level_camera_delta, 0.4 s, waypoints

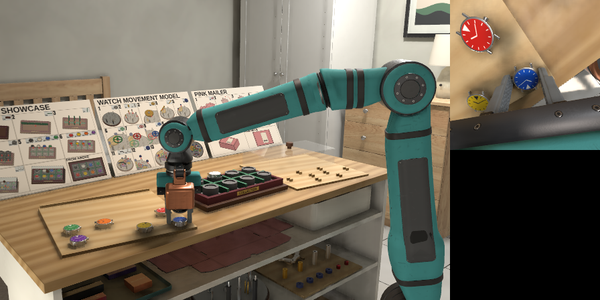R -117 459 1137, 0 100 0, 99 0 13, 43. Base. Camera 485, 0 23 97, 100 -1 0

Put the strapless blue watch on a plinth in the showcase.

R507441515500514500497 B500500500
